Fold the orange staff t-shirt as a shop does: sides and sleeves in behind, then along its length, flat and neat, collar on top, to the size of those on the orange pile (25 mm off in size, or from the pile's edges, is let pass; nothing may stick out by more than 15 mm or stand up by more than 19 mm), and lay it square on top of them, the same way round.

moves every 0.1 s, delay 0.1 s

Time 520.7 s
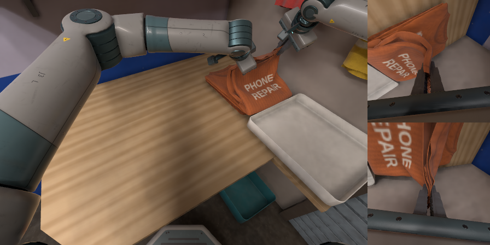C550 R604585421515580559457452576007e639538308 L563589401539567564457452576008e453538340 E500550

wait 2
R498498501500499500500 L498498501501500501500
R497498502 L497498503
R495499506500499501500 L496499506500500501500
R494500508 L494499508
R492501511 L493500511499500501500
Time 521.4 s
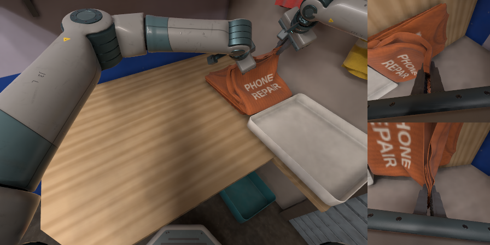C550 R604585422514580559457452576007e638538309 L562589402538567564457451576008e453538340 E500550

R491501513499500500500 L491501513
R490502515499499500500e483498516 L491501514499499501500
R490503516 L490502514
R491504515 L490502514
R491504515500499501500 L491503513
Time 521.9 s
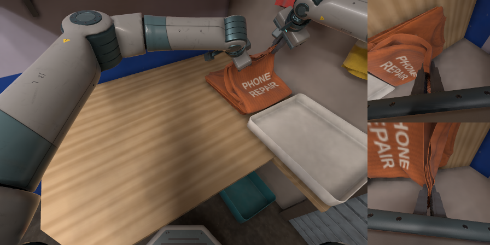C550 R601586427513581557456453577007e633538314 L560590407537568563457452577008e453538340 E500550

R492505514 L491504513499499500500
R491505514499499501500 L492505513
R492507514 L492506513499499501500
R492508514 L492507513
R492510513499500500500 L492508512499499501500
